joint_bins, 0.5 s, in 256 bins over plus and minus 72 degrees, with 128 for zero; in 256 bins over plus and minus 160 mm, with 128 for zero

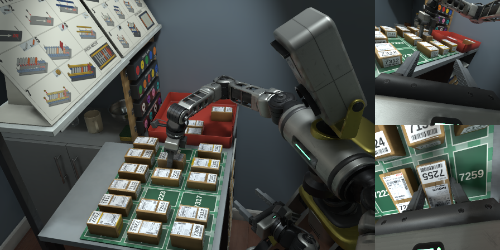R joints 72 70 -71 113 -104 89 67, 427 -335 42, 16 -7 -98, -43 -90 -1, 51. L joints 67 47 -123 142 -69 -39 -67, 244 -36 79, 33 -94 0, -94 -33 0, 76. Torso joints 366. Base. Camera 546 568 783, -17 -82 -54, -97 23 -5

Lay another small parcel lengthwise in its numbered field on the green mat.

128 128 128 128 128 128 128 153 128 128 128 128 128 128 128 176 128 128 128 128
